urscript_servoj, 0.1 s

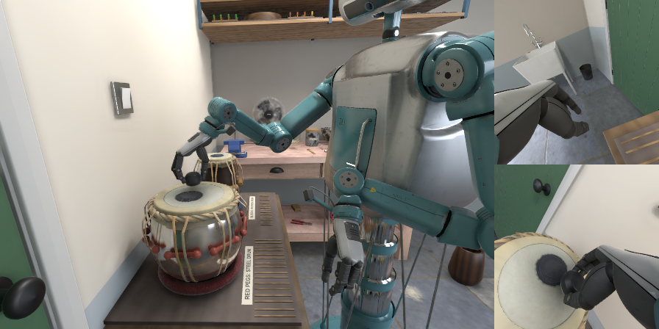R joints 49 5 -35 85 17 -85 23, 576 -59 298, 1 1 -100, 97 24 1, 41, tips 10 17 124, 21 74 125, 3 74 125. L joints -13 18 -37 127 -38 -112 125, 271 238 140, 34 0 -94, 0 -100 0, 11, tips 15 -29 125, 15 -65 126, 6 -44 74. Torso joints 426. Base. Camera 482 638 526, -10 -96 -27, -99 11 -3
servoj([0.8574, 0.0920, -0.6115, 1.4869, 0.2914, -1.4862, 0.4024]) # right
rq_move(146) # right
set_thumb([0.010, 0.017, 0.124]) # right
set_index([0.021, 0.074, 0.125]) # right
set_middle([0.003, 0.074, 0.125]) # right
servoj([-0.2211, 0.3137, -0.6527, 2.2204, -0.6713, -1.9513, 2.1792]) # left
rq_move(227) # left
set_thumb([0.015, -0.029, 0.125]) # left
set_index([0.015, -0.065, 0.126]) # left
set_middle([0.006, -0.044, 0.074]) # left
set_torso([0.426])
set_base([0.000, 0.000, 0.0000])

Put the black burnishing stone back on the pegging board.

servoj([0.7865, 0.2495, -0.6568, 1.7681, 0.3034, -1.6407, 0.6091]) # right
rq_move(185) # right
set_thumb([0.017, 0.059, 0.110]) # right
set_index([0.020, 0.048, 0.117]) # right
set_middle([0.004, 0.060, 0.121]) # right
servoj([-0.2230, 0.3143, -0.6535, 2.2182, -0.6725, -1.9491, 2.1820]) # left
rq_move(228) # left
set_middle([0.006, -0.044, 0.075]) # left
set_base([0.000, 0.000, 0.0002])
